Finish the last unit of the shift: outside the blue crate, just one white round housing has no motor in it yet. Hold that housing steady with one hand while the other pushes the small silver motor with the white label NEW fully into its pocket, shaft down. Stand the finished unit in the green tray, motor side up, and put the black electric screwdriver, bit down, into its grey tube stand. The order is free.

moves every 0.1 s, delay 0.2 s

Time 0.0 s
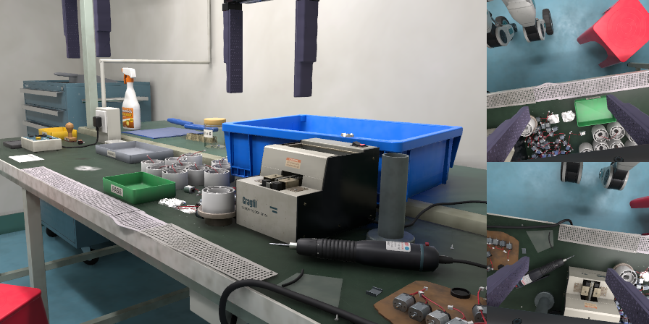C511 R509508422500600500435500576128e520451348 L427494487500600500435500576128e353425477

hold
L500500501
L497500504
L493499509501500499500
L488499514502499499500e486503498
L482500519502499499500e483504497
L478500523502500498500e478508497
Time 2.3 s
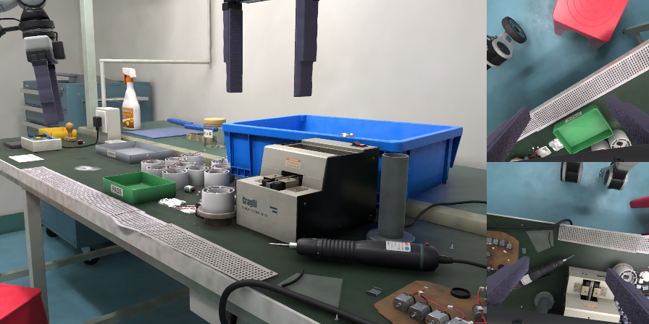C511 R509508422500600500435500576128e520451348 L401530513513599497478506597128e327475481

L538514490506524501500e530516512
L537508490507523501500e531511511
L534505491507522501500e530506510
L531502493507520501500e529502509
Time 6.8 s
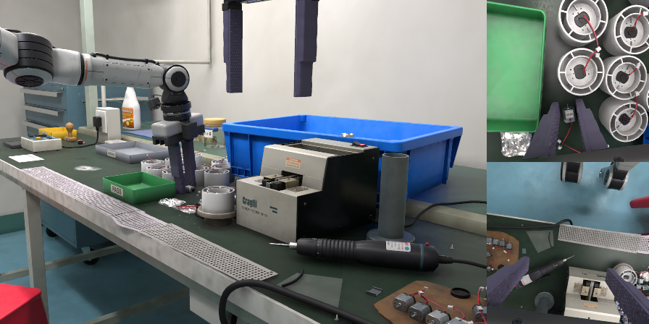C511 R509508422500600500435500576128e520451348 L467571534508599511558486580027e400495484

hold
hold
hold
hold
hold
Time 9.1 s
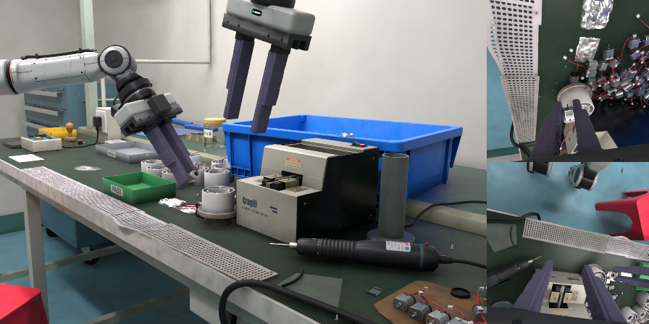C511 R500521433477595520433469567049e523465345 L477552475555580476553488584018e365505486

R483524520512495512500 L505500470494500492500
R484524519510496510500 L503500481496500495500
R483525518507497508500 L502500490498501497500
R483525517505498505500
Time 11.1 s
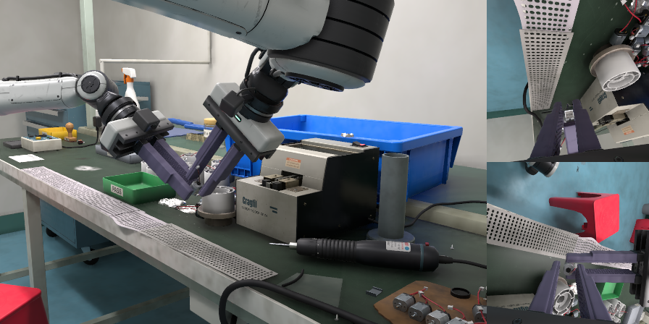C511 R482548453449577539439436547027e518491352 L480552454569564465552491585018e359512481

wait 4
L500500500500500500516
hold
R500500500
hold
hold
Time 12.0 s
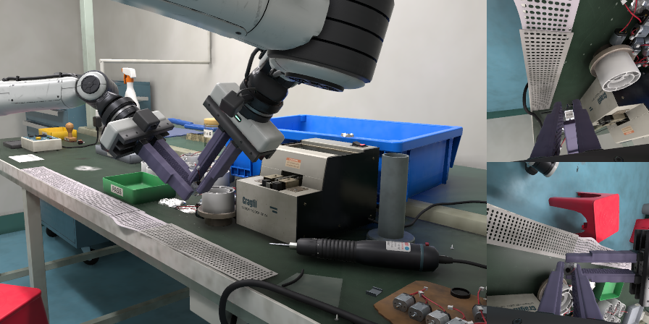C511 R482548453449577539439436547014e518491352 L480552454569564465552491585018e359513481

hold
R501497499 L497500502500500500509
R503494498500501500500 L493500505
R505491496499503500500 L491499511499499500521
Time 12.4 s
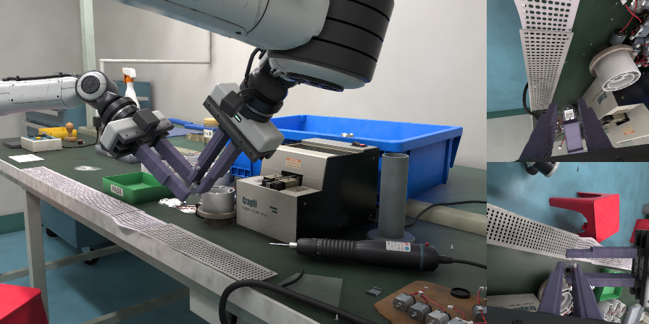C511 R482548453449577539439436547014e518491352 L480552454569564465552491585034e359513481

R506489495498506500500 L491498518498498500500
R505490496496509500500e506486492 L494497527497497500520
R504494498494512500500 L499496535496495500500
R502498499493514500500 L504495539495494500500e503495504
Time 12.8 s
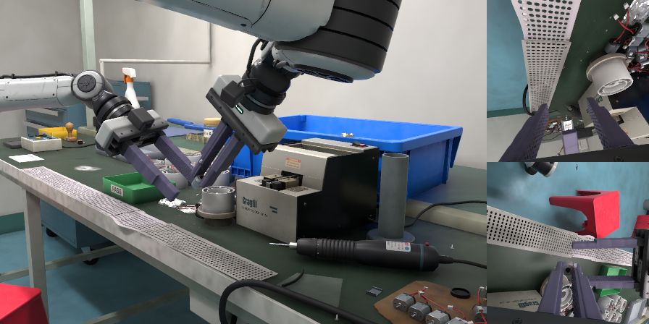C511 R484545451451578540441437551014e520489349 L477551459569563465551492586064e355511482

R501501500492516500500 L509495537495494500500e509497504
R500502500492516499500 L509496529496496500500
R500501501492516499500 L507498519498497500500
R500502501492517499500 L504498511499498500500
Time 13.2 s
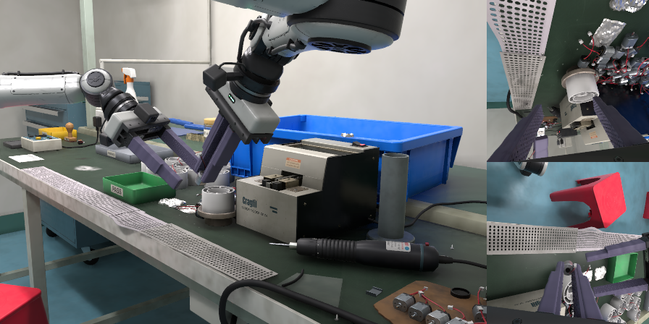C511 R485543451460582541454443568014e521483348 L478549475572561466544498590084e356509483

R499502500491517500500
R499502500492517500500 L500500501
R500502500492517499500
R499502500492517499500
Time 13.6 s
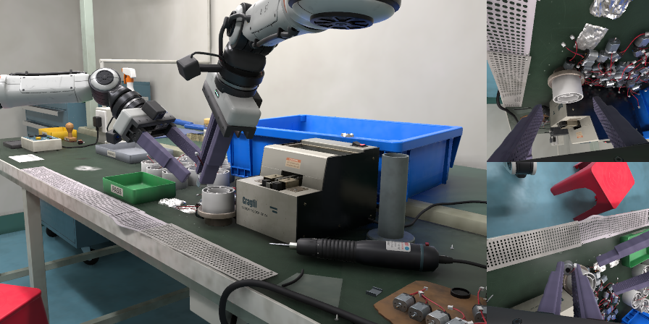C511 R485544451473588539475455586014e521478352 L480549480573560466542501591084e359509484

R500502499491517499500 L500500500
R499502499491516499500
R500502499492517499500
R499502499492517499500
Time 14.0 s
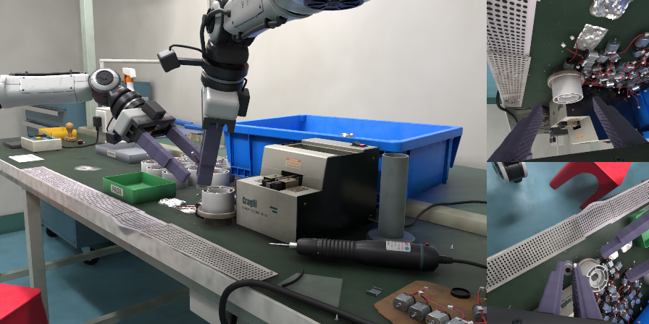C511 R484545451482592534495464593014e519474357 L480549480573560467541500591084e358509484

R499502499492517499500
R499502499492517499500
R499502499492516500500
R499501499492516500500
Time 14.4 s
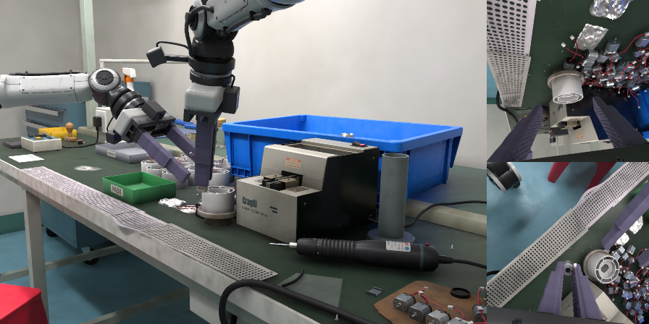C511 R484546450491596526519476595014e516471363 L480549480573560467541500591084e359509484

R499501499492517499500
R498501499492517499500
R498502499492516499500
R498502498492515499500
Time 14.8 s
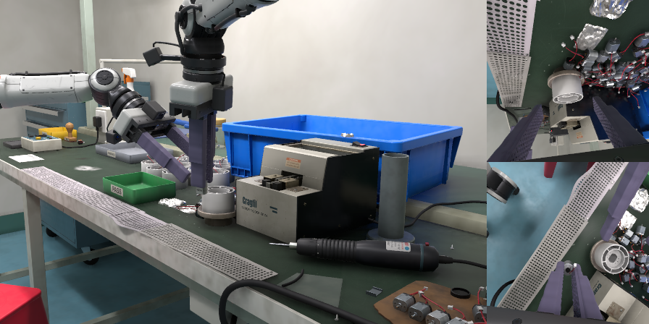C511 R484547450497599515543488590014e512469370 L480549480573560467541500591084e359509484

R498501498493514499500
R499501499495511499500
R499501499497507500500
R499500500498504500500
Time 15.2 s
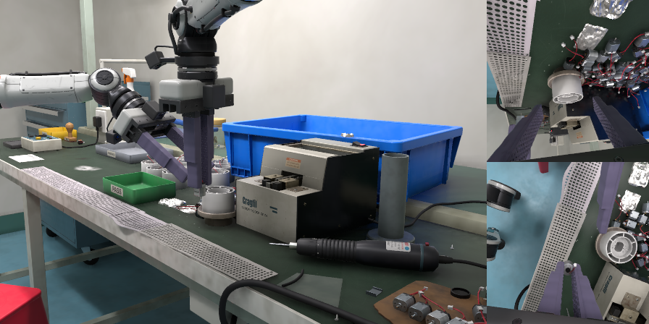C511 R483547449500600504562497578014e507469376 L480549480573560467541500591084e359509484

hold
R500500500
hold
hold
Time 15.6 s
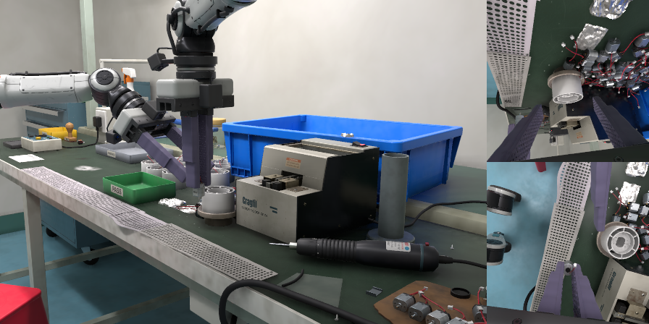C511 R483547449501600500568499573014e505469378 L480549480573560467541500591084e359509484

L503503499
L506507498
L510512496
L513516494500499500494
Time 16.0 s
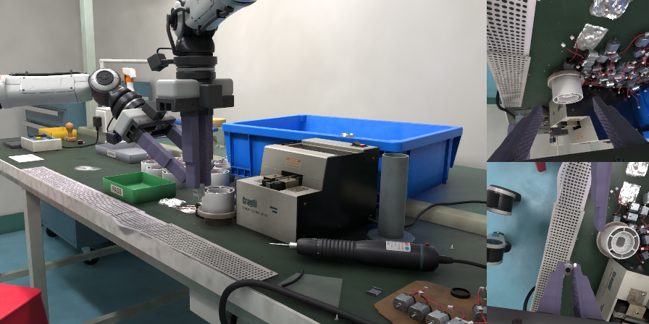C511 R483548449501600500568499573014e505469378 L481549480573560467541500591084e359509483

L516518493
L517519493
L515516494501500500500
L511512495
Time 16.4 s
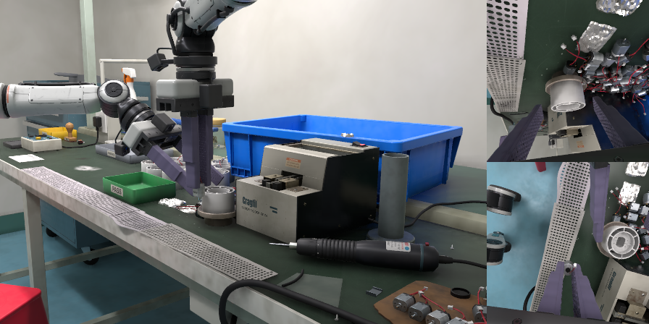C511 R483548449501600500568499573014e505469378 L486556478573560467541501591084e364513482

L507507496
L504504498
hold
L501500500
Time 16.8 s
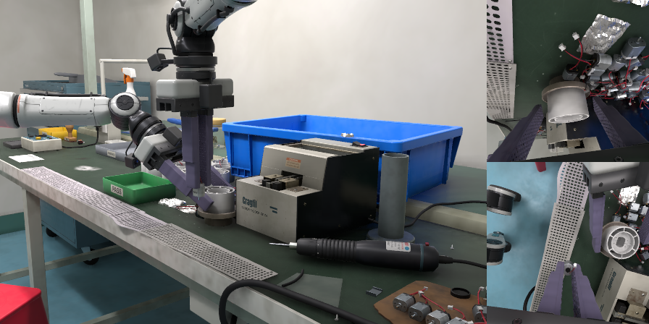C511 R483548449501600500568499573014e505469378 L491561475573560467541500591078e369516480

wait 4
L500500500500500500460
L500500500500500500460
L500500500500500500460
hold
hold
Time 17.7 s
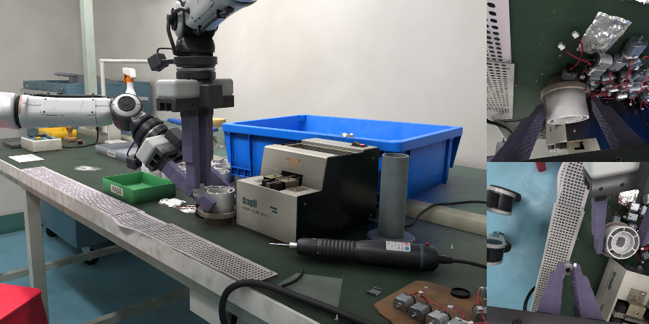C511 R483548449501600500568499573014e505469378 L492561475573560467541500591078e370516480

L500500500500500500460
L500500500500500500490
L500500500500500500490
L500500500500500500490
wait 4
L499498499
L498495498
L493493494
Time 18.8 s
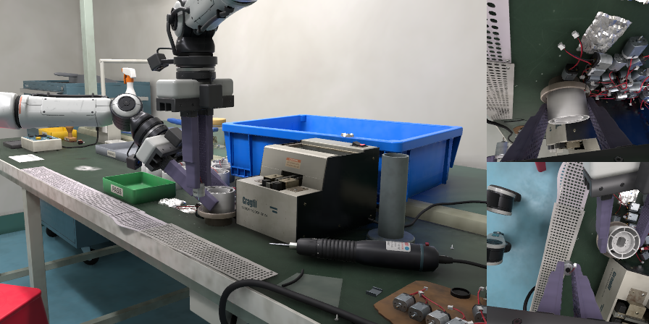C511 R483548449501600500568499573014e505469378 L492561475573560468541500591062e370516480

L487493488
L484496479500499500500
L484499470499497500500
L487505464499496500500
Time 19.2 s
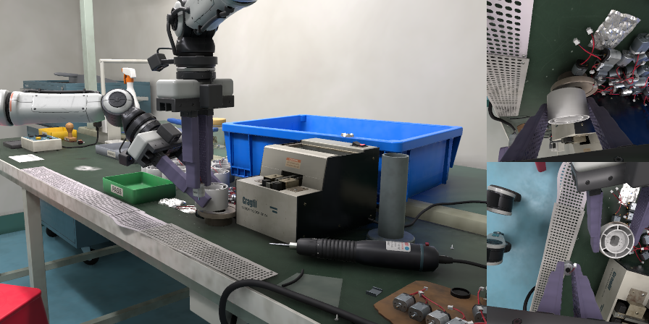C511 R483548449501600500568499573014e505469378 L488559471573560468540499592063e366515480

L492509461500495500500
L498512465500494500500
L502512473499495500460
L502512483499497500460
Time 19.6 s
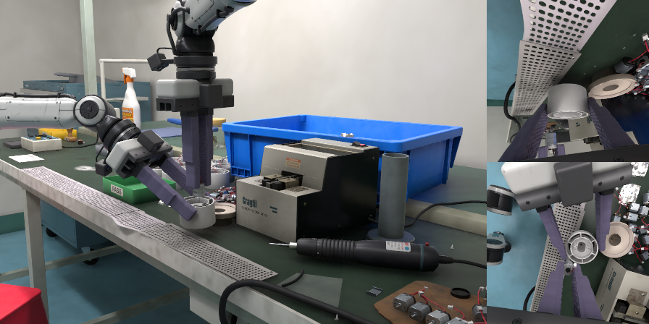C511 R483548449501600500568499573014e505469378 L483561456575561473534500594065e358517478

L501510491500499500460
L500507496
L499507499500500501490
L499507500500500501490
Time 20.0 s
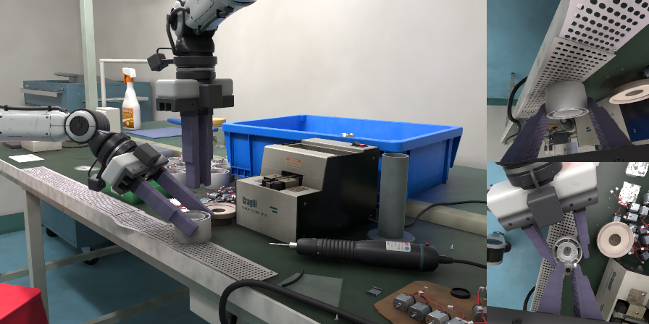C511 R483547449501600500568499573014e505469378 L484565449577560476530500595062e358522474

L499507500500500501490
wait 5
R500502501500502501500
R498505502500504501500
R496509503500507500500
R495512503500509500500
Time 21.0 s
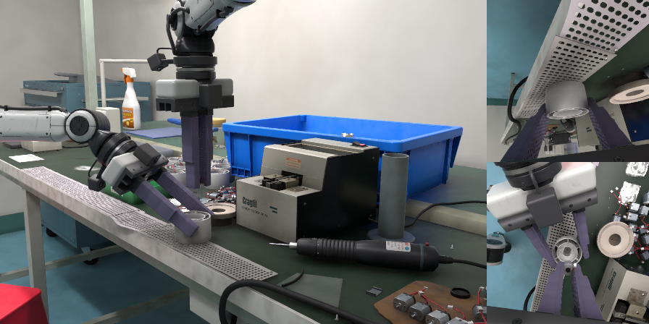C511 R483548449501600500569499573014e505469378 L484565449576560476530500595062e358522474

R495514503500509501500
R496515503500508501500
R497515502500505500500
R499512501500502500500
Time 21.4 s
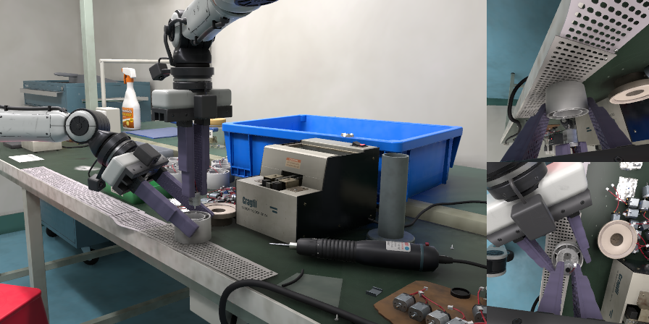C511 R480553450500600500577500564014e503472380 L484565449576560476530500595062e358522474

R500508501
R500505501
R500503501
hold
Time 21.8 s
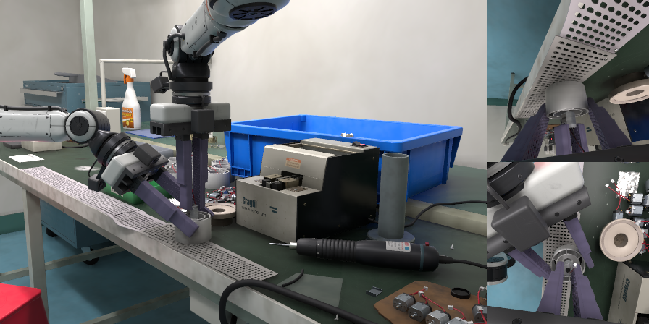C511 R480558451499600500580501560014e502475381 L484565449576560476530500595062e358522474

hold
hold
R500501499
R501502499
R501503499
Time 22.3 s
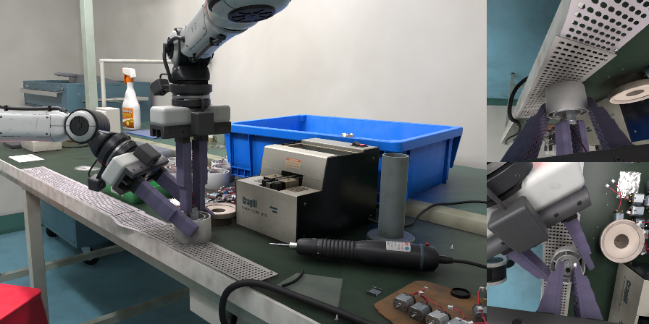C511 R480558451499600500580500560014e502475381 L484565449577560476530500595062e358522474

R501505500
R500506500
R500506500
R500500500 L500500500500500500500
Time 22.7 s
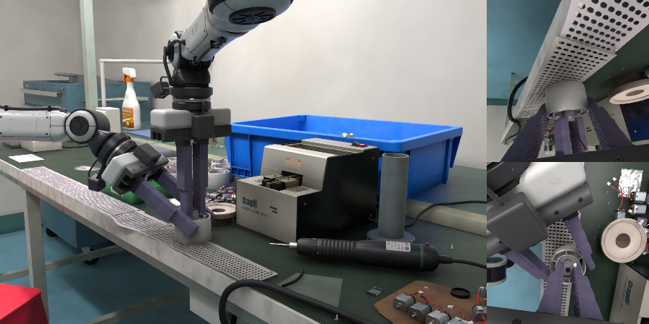C511 R480560451499600500580500560014e502476381 L484565449576560476530500596062e358522474

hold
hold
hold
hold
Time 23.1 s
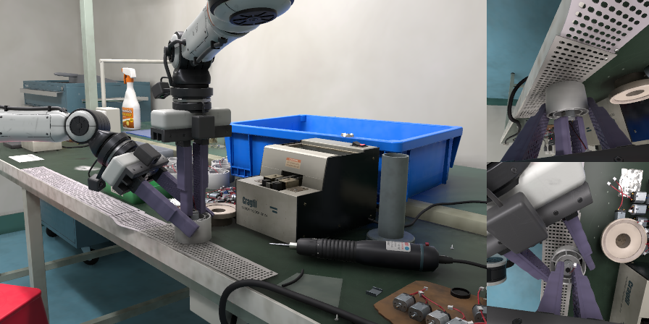C511 R480560451499600500580501560014e502476381 L484565449576560476530500596062e358522474

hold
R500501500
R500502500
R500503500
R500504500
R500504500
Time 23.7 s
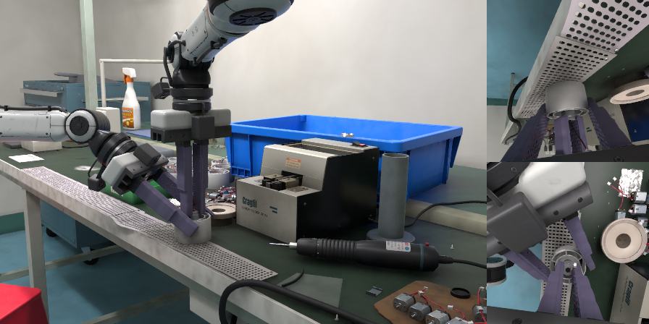C511 R480560451499600500580501560014e502476381 L484565449576560476530500596062e358522474

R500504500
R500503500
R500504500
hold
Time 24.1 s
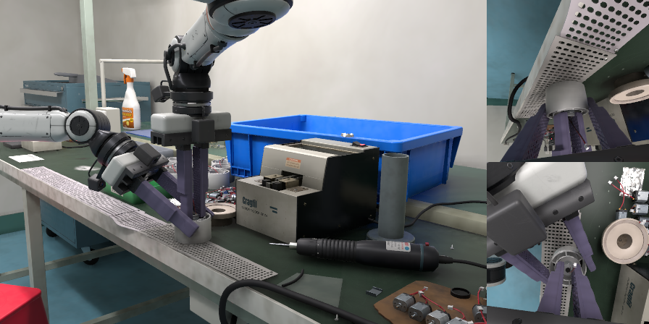C511 R480561451499600500580500560014e502477381 L484565449576560476530500596062e358522474

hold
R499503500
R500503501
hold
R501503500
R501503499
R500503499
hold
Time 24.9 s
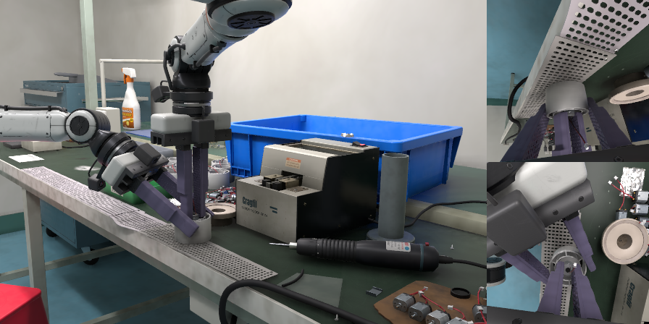C511 R480561451499600500580500560014e502477381 L484565450576560476530500596062e358522474

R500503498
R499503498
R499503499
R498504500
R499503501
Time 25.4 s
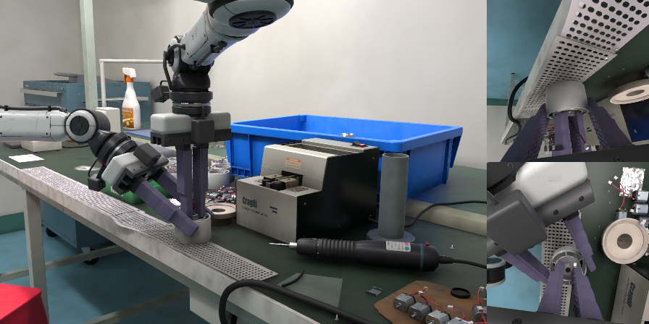C511 R480561450500600500580500560014e502477381 L484565449576560476530500595062e358522474

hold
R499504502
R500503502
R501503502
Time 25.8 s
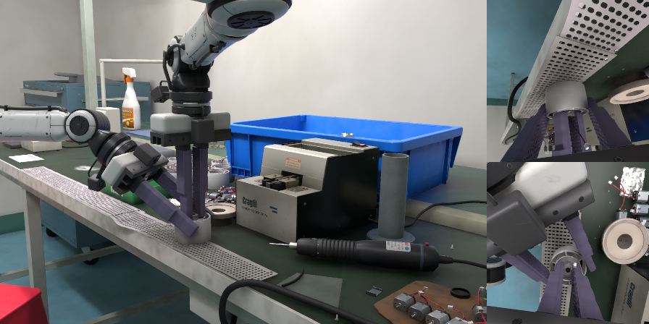C511 R480561451500600500580500560014e502477381 L484565449576560476530500596062e358522474

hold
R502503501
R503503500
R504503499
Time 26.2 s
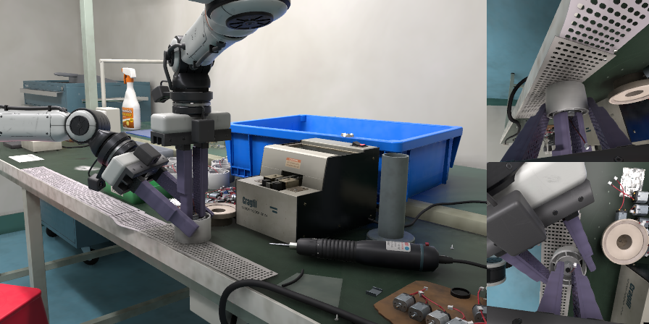C511 R480561451499600500580501560014e502477381 L484565450576560476529500596062e358522474

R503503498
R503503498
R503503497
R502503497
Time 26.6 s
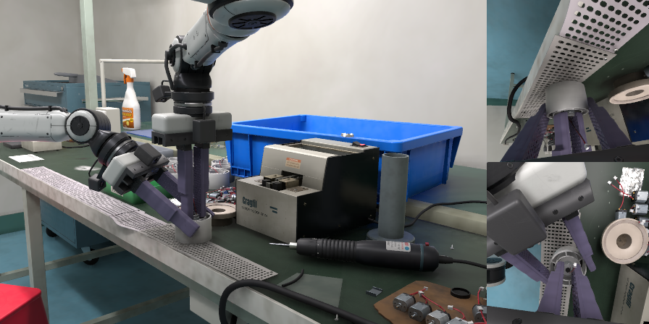C511 R480561451499600500580501560014e502477381 L484565450576560476529500596062e358522474

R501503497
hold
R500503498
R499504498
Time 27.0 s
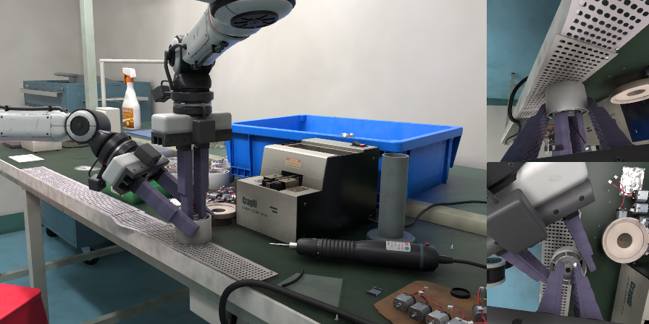C511 R480561450499600501580500560014e503477380 L484565449576560476530500595062e358522474

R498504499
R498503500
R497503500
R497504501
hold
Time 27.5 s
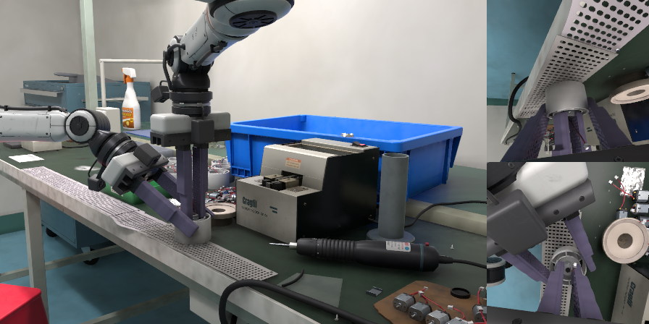C511 R480561450500600500580500560014e502477381 L484565449576560476530500595062e358522474

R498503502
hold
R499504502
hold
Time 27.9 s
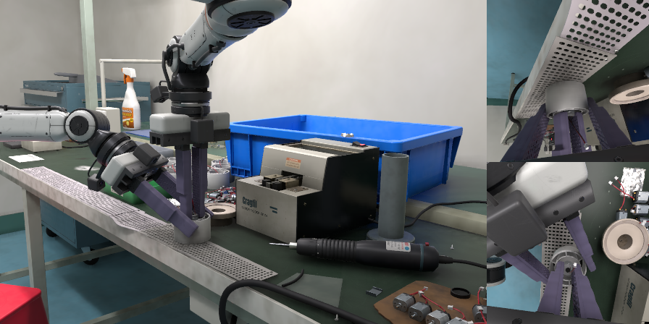C511 R480561451500600500580500560014e502477381 L484565450576560476530500596062e358522474

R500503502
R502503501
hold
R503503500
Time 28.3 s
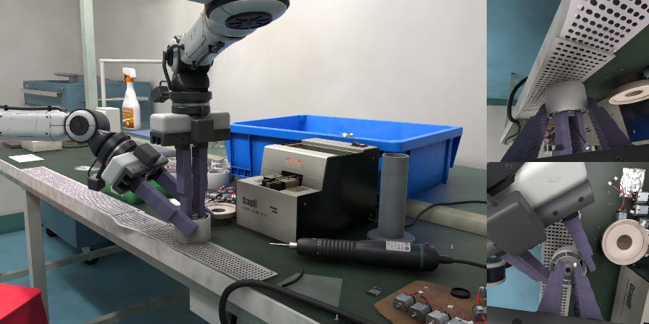C511 R480561451500600500580501560014e501477381 L484565450576560476529500596062e358522474

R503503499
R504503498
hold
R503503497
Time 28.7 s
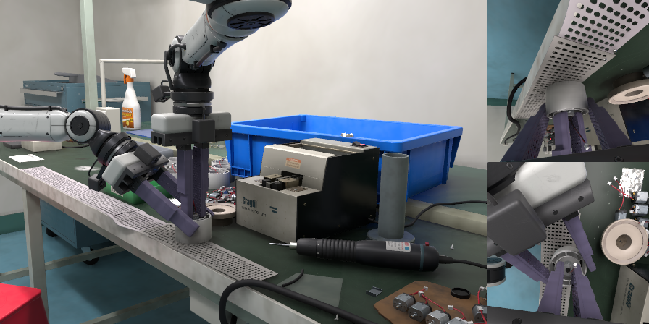C511 R480561451499600500580501560014e502477381 L484565450576560476529500596062e358522474

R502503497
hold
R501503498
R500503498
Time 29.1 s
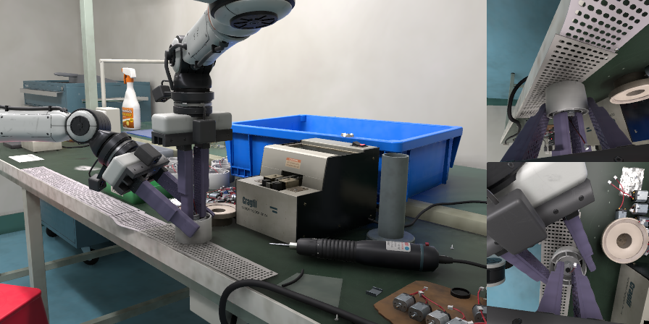C511 R480561450499600501580500560014e503477380 L485565449576560476530500596062e358522474

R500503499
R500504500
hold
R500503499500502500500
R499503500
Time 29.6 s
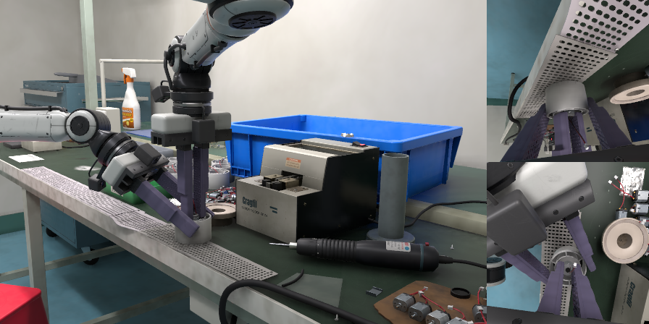C511 R480561450499600500580500560014e502477381 L484565449576560476530500595062e358522474

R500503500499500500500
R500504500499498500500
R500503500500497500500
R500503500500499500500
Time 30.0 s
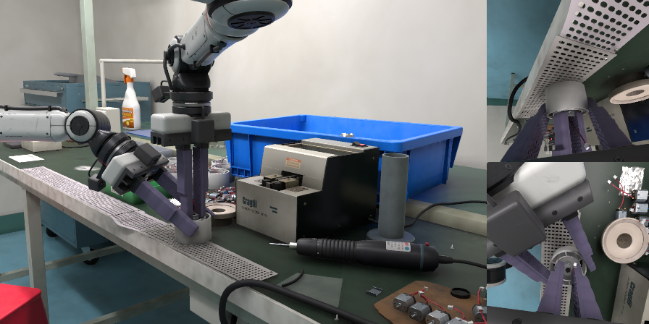C511 R480561451500600500580500560014e502477381 L484565449576560476529500596062e358522474

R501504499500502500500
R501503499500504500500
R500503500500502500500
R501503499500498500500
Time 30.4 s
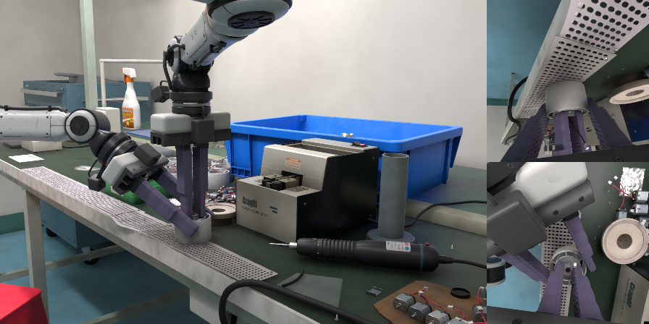C511 R480561451500600500580500560014e502477381 L484565449576560476530500595062e358522474

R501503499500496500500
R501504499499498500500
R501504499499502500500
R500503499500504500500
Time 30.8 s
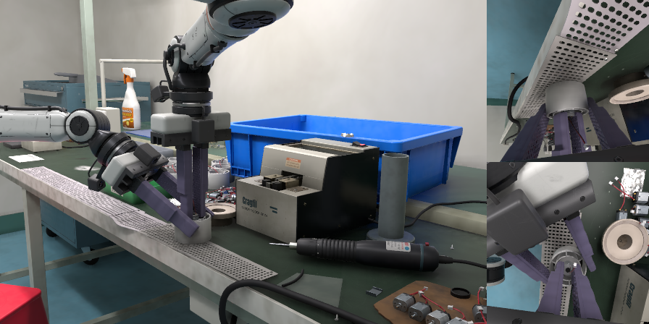C511 R480561451499600500579500561014e502477381 L484565449576560476529500596062e358522474

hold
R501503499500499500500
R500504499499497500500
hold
